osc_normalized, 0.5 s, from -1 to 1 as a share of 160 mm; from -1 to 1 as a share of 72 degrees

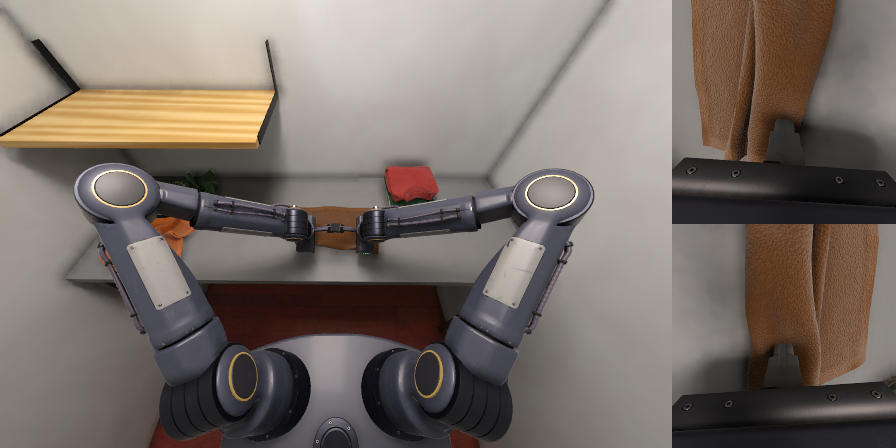R 479 -78 825, 42 10 -90, 91 -1 42, 0. L 481 79 826, 42 -11 -90, -91 1 -42, 0. Base. Head 0 52. Camera 48 0 1467, 61 0 -79, 0 -100 0

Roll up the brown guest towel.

[0.036, -0.008, 0.144, -0.015, -0.017, -0.007, 0.64, 0.040, 0.004, 0.142, 0.012, -0.021, 0.009, 0.64, 0.000, 0.000, 0.000, 0.000, 0.000]
